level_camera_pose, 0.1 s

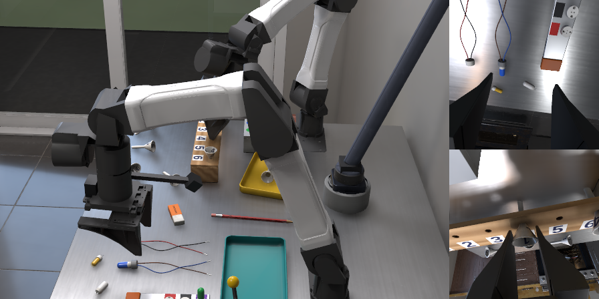R -18 785 1364, -49 87 2, -5 0 -100, 29. L -137 734 909, -3 100 4, -11 3 -99, 75. Camera 851, 1 52 85, 100 -1 0
R496696591451587502495500400029 L466684477497600504489503401075

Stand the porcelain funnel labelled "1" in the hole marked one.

R496696591451587502495500400026
